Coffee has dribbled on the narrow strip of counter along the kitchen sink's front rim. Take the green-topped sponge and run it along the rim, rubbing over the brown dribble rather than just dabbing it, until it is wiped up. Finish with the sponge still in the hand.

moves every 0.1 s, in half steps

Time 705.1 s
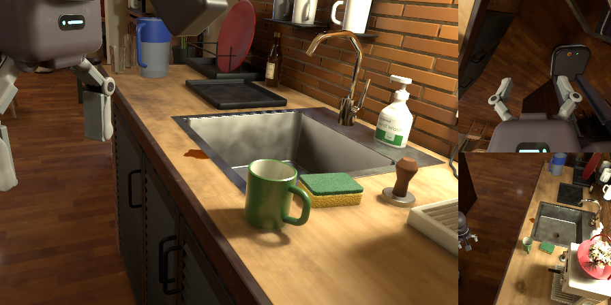C523 R477526304501600500466500406070e453477293

hold
R511500513500498500500
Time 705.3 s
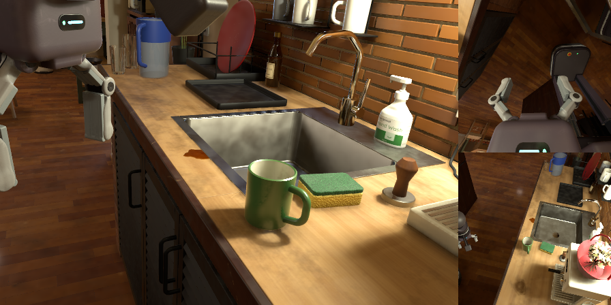C523 R477526304501600500466500406070e453477293

R524500532500494500500
R542500555498490499500
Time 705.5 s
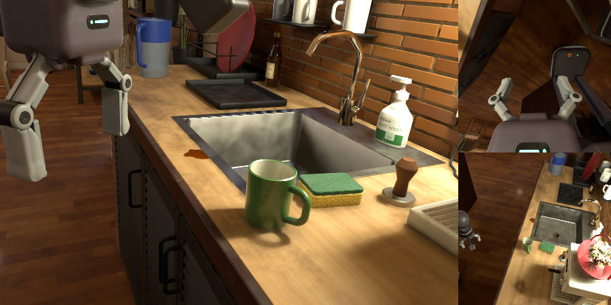C523 R480526309501600500469500405070e455477296

R558500574498486499500
R567500582500484500500
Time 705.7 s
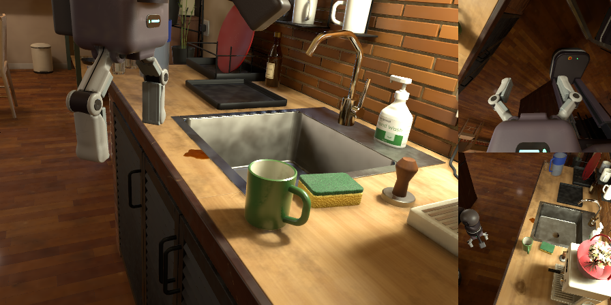C523 R487526317501600499474500403070e461477304

R569500586500482500500
R567500585501482498500
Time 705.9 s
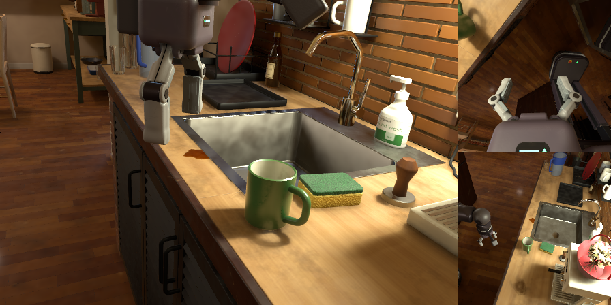C523 R493526324501600499479499402070e469477312

R567500585501484498500
R565500584501484498500
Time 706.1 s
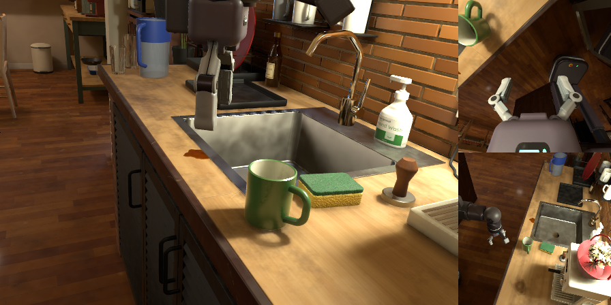C523 R502526336502600500487500401070e477477321

R565500584500484497500
R565500584500484497500
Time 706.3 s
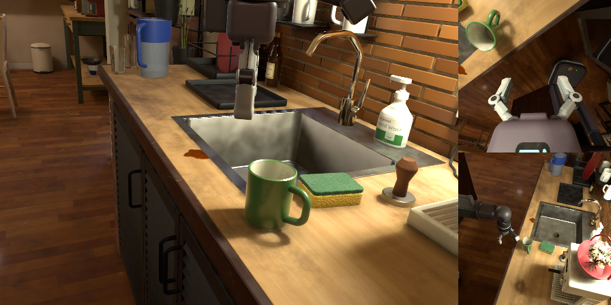C523 R509526345503600499493500400070e484477330

R567500585501484498500
R567500585501484498500
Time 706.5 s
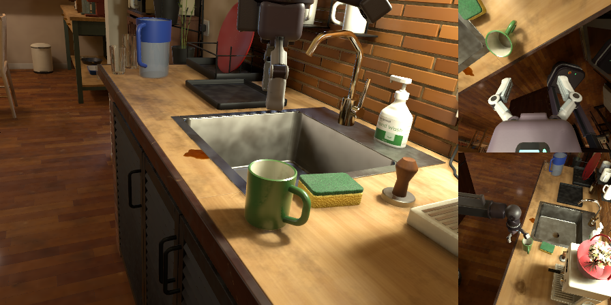C523 R516526354503600500499500400070e491477338

R567500585500484500500
R566500587500482500500
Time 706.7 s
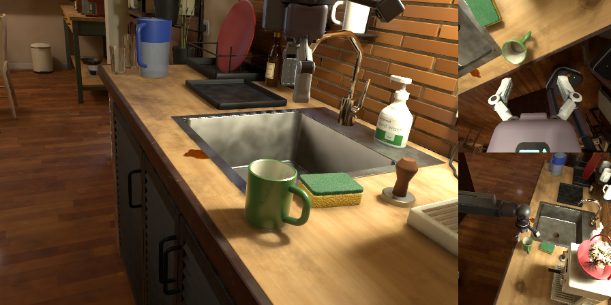C523 R524526363503600500505499400070e498477347

R567500585501482498500
R567500585501484498500
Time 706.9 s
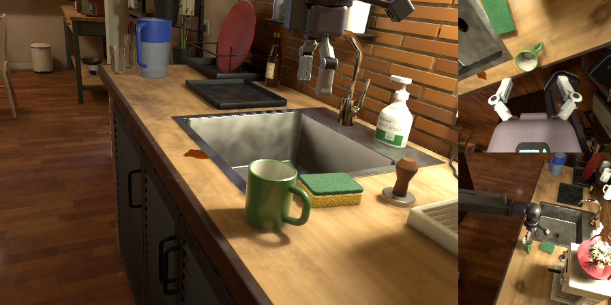C523 R531526372504600500512500401070e506477356

R567500585501484498500
R562500582501484498500
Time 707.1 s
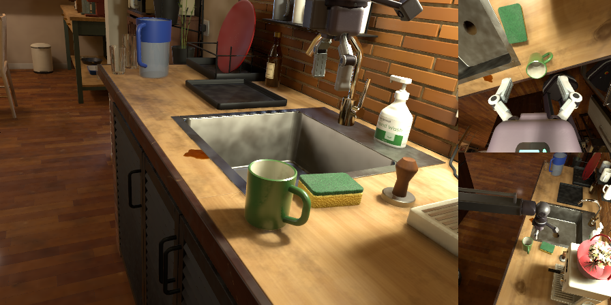C523 R538526381504600500518500402070e513477364

R558500576501486498500
R549500562501488498500
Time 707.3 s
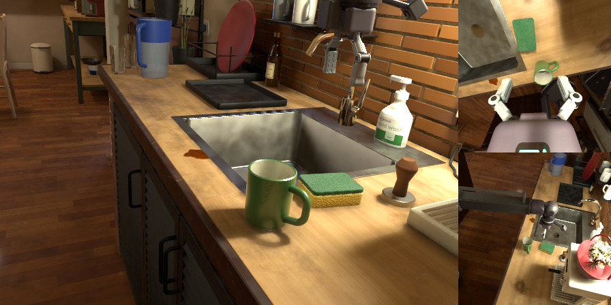C523 R545526389504600501523500403070e520477372

R536500546501490498500
R521500525
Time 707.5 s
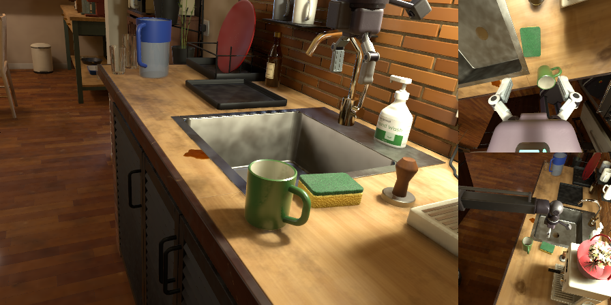C523 R548526393505600501526500403070e524477377

R507498510
hold
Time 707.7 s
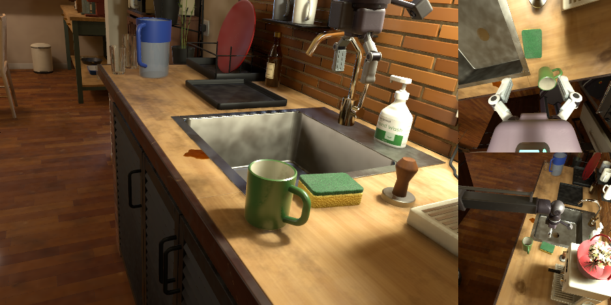C523 R549526394505600501526500403070e525477379

hold
R500500500
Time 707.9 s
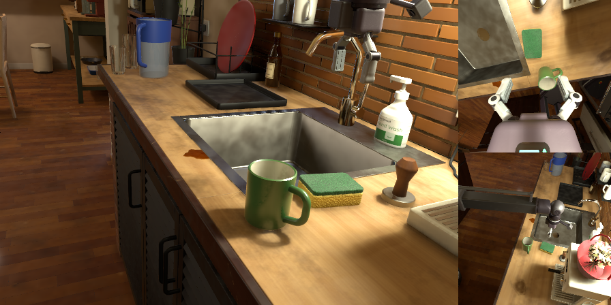C523 R548526394505600501526500403070e525477379

R500504500
R501514498e500514500
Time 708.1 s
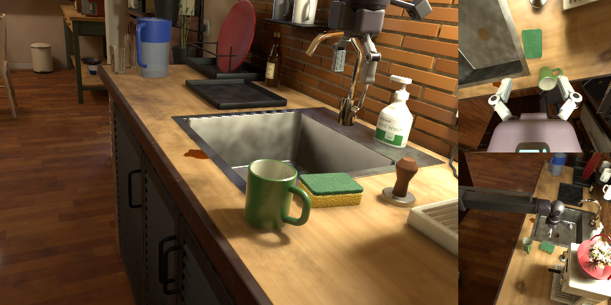C523 R548527394505600501526500403070e525477379

R500526500e500526500
R500540500e502536501
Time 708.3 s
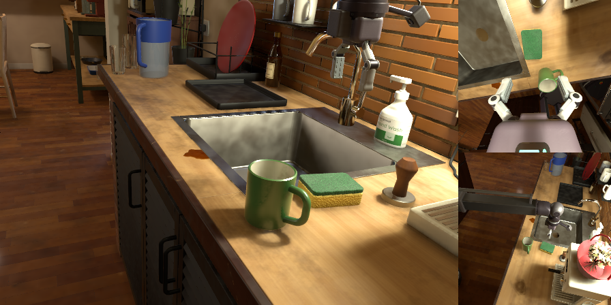C523 R548530394505600501526500403070e525480379

R500550500e502544501
R500560500e502546501
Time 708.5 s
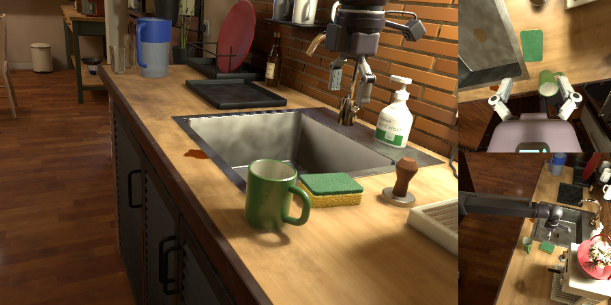C523 R548535394505600501526500403070e525485379

R500556500e502544501
R500558500e502544501
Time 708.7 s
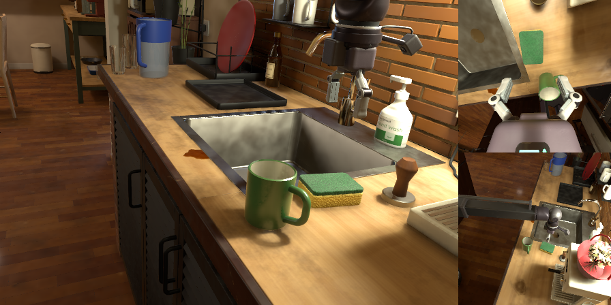C523 R548539394505600501526500403070e525490379

R500558500e502544501
R500556500e500544500
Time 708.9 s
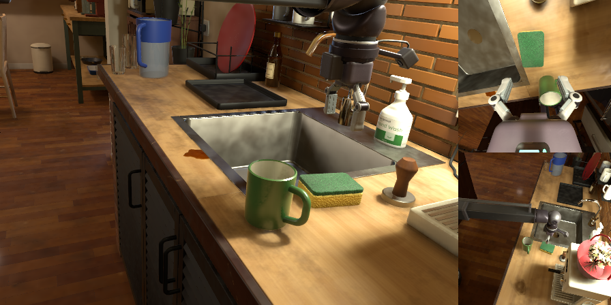C523 R548544394505600501526500403070e525495379

R500558500e500544500
R500556500e500544500
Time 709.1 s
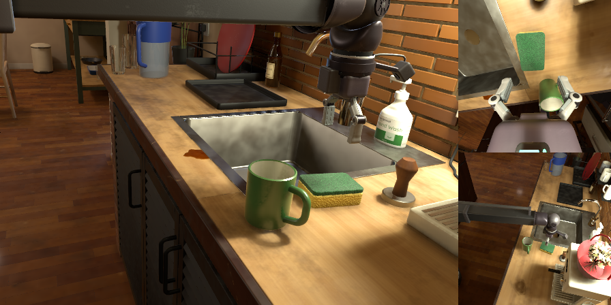C523 R548549394505600501526500403070e525500379

R500556500e500544500
R501558498e500544500
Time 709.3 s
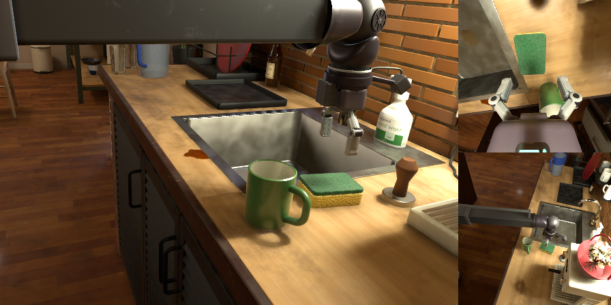C523 R548555394505600501526500403070e525505379

R501556498e500544500
R500548500e500544500
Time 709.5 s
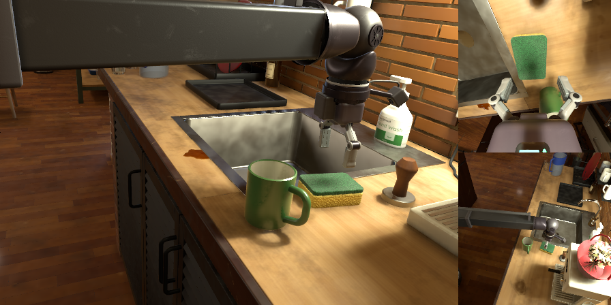C523 R549560394505600501526500403070e525510378

R500534500e499534502
R500516500
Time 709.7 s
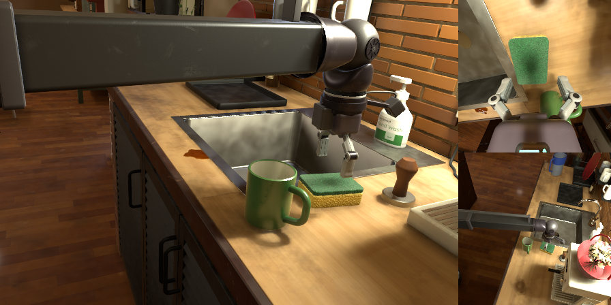C523 R549563394505600501526500403070e525514379

hold
hold
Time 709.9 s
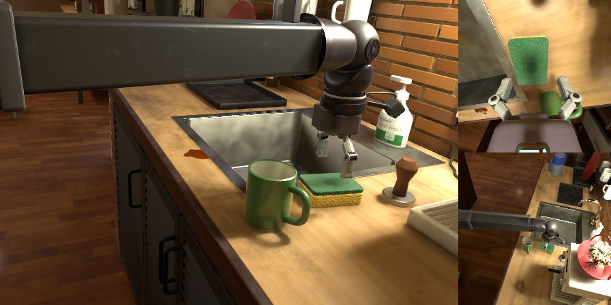C523 R549563394505600501526500403070e525515378

R500498500
hold
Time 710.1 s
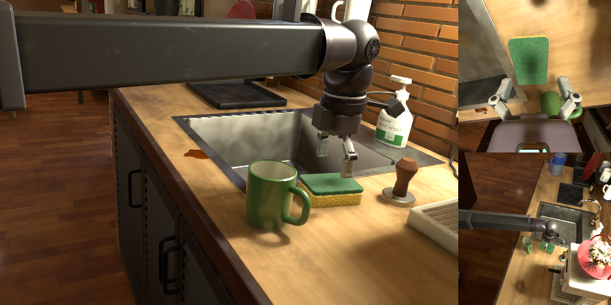C523 R549563394505600501526500403070e525515378

hold
R504498508500500497500
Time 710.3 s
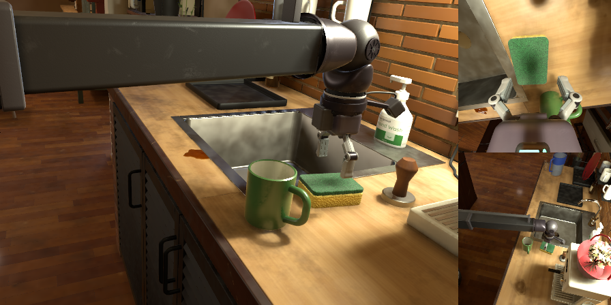C523 R549563394505600501526500403070e525515378

R509498519502500494500
R508500516
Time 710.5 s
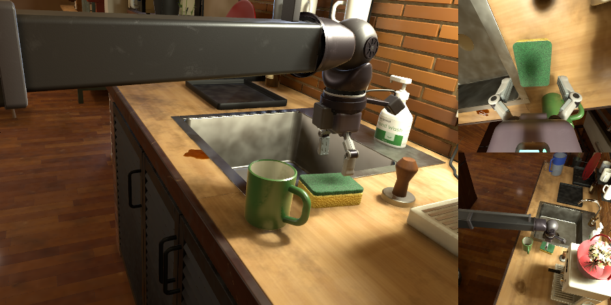C523 R550563396507600502526500403070e525514380

hold
R500500500
